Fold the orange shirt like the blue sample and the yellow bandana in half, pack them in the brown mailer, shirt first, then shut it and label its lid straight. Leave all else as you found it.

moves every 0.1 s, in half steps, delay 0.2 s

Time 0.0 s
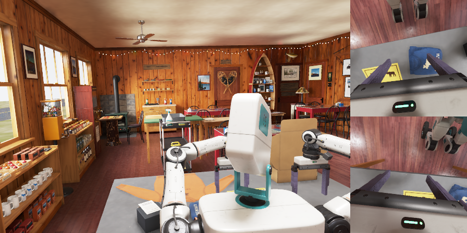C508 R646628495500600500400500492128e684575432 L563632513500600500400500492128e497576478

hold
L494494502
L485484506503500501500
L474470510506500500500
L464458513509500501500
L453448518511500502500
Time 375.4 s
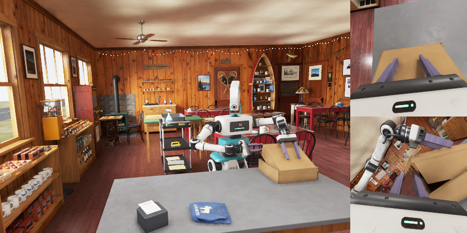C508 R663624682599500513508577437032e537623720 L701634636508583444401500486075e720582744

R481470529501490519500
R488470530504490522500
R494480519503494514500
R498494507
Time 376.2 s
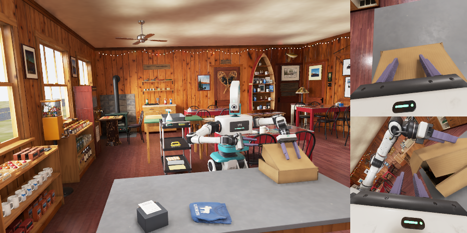C508 R655617689597514519501579439032e530612723 L700634636508583444401500486075e720582744

R543482494504492522500
R553480493504490528500
R561486498504488533500e580440451 Le501500502
R567496502504488533500e588440456 Le501500502
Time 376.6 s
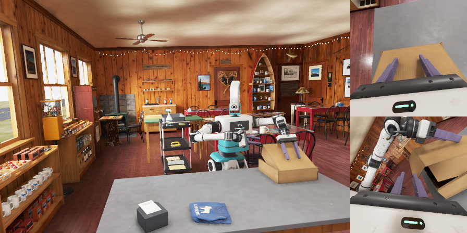C508 R662613688594525524494580440018e536607717 L700634636508583444401500486075e720582744

R570504505505490530500e593448464
R569508508504490526500
R557508508501492521500
R541506506502494516500
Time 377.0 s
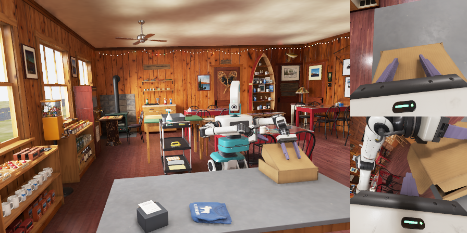C508 R677613689582545534480579442000e556595707 L700634636508583444401500486075e720582744

R520502501
R506500500
hold
hold
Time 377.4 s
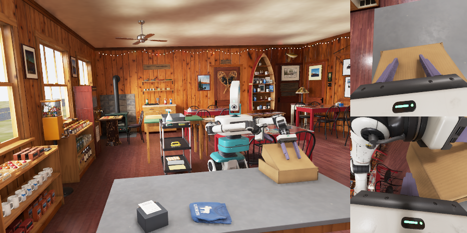C508 R684614690576553538475577442000e570590704 L700634636508583444401500486075e720582744

R501504497
R500508496498500501500
R500514494
R500516494496500500500
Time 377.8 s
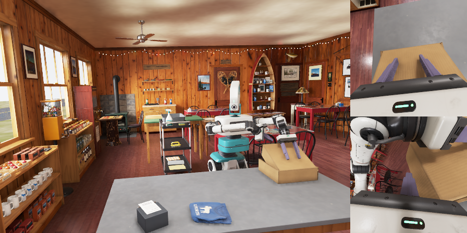C508 R684614689576553537475577442000e570590704 L700634636508583444401500486075e720582744

R502520493494500500500
R501520491493500498500
R502516493489500498500
R500510496482500498500
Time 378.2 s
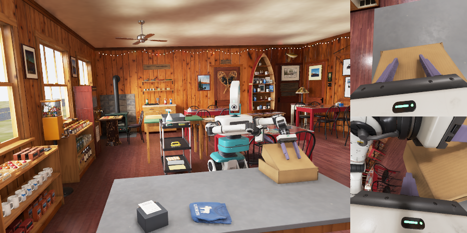C508 R684618688576554536475575439000e570592704 L700634636508583444401500486075e720582744

R501508497478500498500
R500510496478500498500
R500510494480500497500
R500508494480500497500
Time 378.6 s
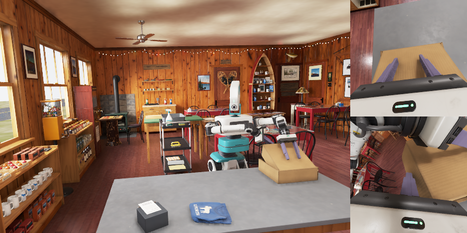C508 R684621687577557528476566429000e568592704 L700634636508583444401500486075e720582744

R500508494480500497500
R500508494478500498500
R500508494478500498500
R502508493480500497500
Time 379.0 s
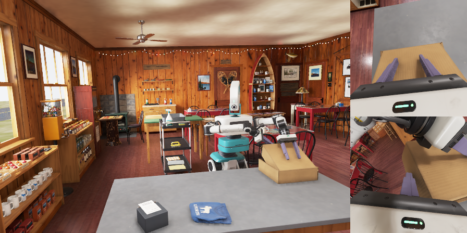C508 R684622686579559519478555419000e564591705 L700634636508583444401500486075e720582744

R501508491480500497500
R501508491480500497500
R501506491480500499500
R501506491478500500500
